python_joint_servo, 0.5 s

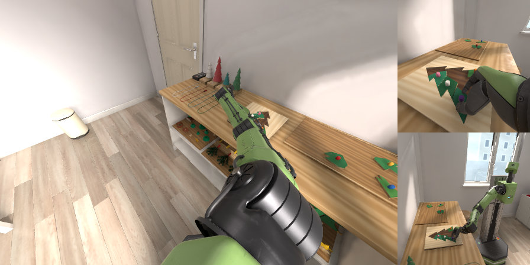R joints 31 55 49 -109 147, 323 -730 35, 1 -50 -87, -100 -2 0, 15, tips 15 26 125, 15 68 126, 7 43 73, -10 40 66. Torso joints 645. Base. Head -49 46. Camera 103 -61 562, 46 -52 -72, -75 -66 0
arm.servo_j([0.543, 0.960, 0.863, -1.908, 2.568])
arm.gripper.move(0.015)
arm.move_thumb(0.015, 0.026, 0.125)
arm.move_index(0.015, 0.068, 0.126)
arm.move_middle(0.007, 0.043, 0.073)
arm.move_ring(-0.010, 0.040, 0.066)
torso.move(0.645)
base.move(0.000, 0.000, 0.000)
head.move(-0.849, 0.799)

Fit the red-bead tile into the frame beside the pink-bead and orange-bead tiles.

arm.servo_j([0.719, 0.991, 0.731, -1.957, 2.495])
arm.move_thumb(0.016, 0.026, 0.125)
arm.move_middle(0.007, 0.043, 0.074)
